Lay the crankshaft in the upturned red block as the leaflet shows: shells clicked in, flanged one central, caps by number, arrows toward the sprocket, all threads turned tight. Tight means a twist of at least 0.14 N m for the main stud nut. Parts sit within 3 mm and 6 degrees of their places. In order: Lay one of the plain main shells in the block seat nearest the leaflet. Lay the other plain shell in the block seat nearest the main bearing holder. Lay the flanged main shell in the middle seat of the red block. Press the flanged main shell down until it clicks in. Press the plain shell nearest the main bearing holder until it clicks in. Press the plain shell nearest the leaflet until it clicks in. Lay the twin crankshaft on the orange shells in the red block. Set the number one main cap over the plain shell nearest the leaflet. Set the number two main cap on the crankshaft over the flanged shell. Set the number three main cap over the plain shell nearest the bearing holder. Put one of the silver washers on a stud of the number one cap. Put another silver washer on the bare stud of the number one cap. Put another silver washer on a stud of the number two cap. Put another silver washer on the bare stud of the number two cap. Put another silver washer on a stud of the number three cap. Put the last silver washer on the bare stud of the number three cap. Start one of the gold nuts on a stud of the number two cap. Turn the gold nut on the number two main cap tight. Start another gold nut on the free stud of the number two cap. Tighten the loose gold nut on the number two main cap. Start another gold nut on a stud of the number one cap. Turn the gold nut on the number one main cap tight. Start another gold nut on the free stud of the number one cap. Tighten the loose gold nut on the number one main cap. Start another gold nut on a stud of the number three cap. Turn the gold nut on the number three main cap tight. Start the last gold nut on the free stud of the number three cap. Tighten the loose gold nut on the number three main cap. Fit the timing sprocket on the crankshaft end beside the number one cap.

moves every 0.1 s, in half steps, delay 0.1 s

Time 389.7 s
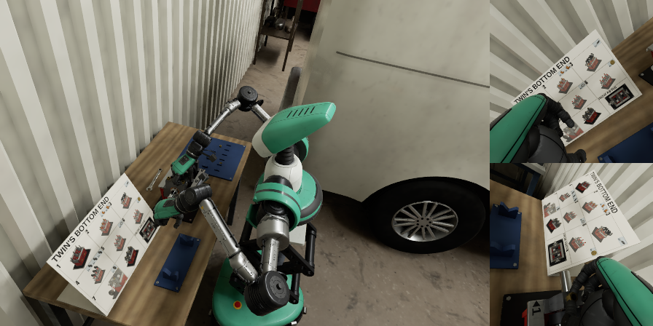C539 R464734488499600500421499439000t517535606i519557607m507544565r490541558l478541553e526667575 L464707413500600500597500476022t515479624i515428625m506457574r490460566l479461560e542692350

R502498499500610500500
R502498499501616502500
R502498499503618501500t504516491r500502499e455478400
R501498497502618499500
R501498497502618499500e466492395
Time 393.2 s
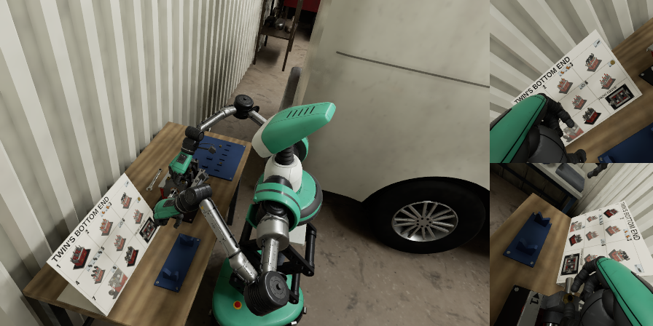C539 R464732488498600502464501407007t517531607i518563608m507543574r490540566l478539559e522683577 L464707413499600500597500476022t515479624i515428625m506457574r490460566l479461560e541693350

R500502496499390498500
R500504496499384498500e447524410
R503506496501382497500
R505506497502382499500
R505506497502400499500e469494402
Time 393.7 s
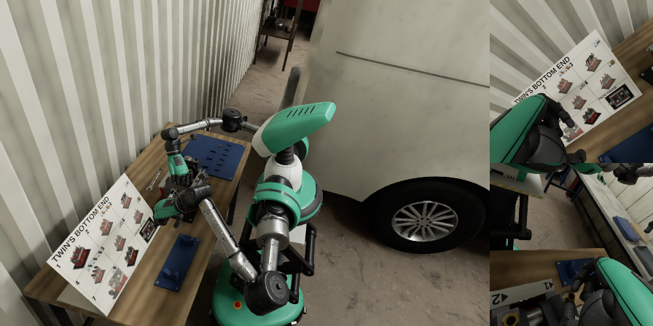C539 R464733487499600499561500421007t517531607i518563608m507543574r490540566l478539559e509693558 L464707413500600500597500476022t515479624i515428625m506457574r490460566l479461560e542692350

R502502499502446499500
hold
hold
R501498502502500499500
hold
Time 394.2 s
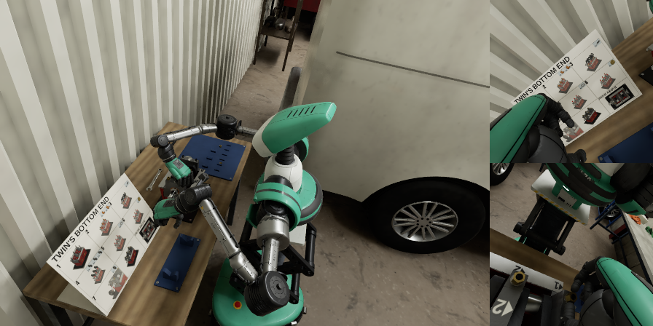C539 R465734487500600499590500456007t517531607i518563608m507543574r490540566l478539559e505692545 L464708413500600500597500476022t515479624i515428625m506457574r490460566l479461560e542692349

hold
hold
R502500499500502500500t500501500i500498500
R503500501500504500500t500505500i500495500
R501500502500508500500
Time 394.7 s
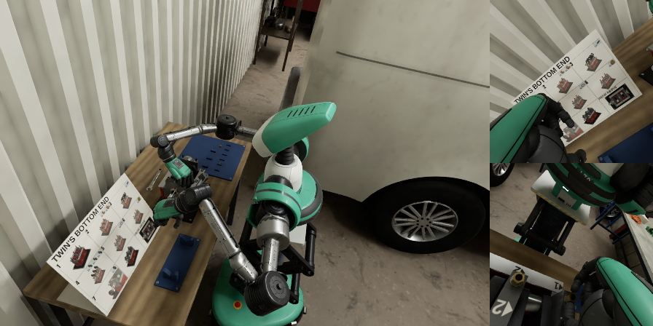C539 R465734487500600500590500456007t517531607i518563608m507543574r490540566l478539559e505692545 L464708413500600500597500476022t515479624i515428625m506457574r490460566l479461560e542692349

R500500500498518501500t500503500i500495500
R500500500498548501500t500498500i500497500
R500500500501580502500t501504497i501494497m500500499r500500499l500500499e523502577
R499500503501602502500t502511493i502489493m500500497r500500497l500500497
R497498504498614501500t503517490i503486490l501500497e547492599
